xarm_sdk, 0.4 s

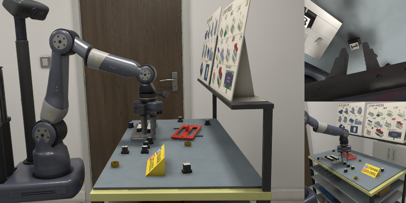R 456 -103 56, 0 0 -100, 69 -72 0, 31. Base. Camera 351 -1225 342, 11 98 -15, 99 -11 -4
arm.set_servo_cartesian([455.6, -102.5, 56.2, 179.9, -0.1, 43.7])
arm.set_gripper_position(238)
base.move(0.0, 0.0, 0.0)

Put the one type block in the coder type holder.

arm.set_servo_cartesian([455.1, -101.4, 36.6, 179.8, -0.1, 43.8])
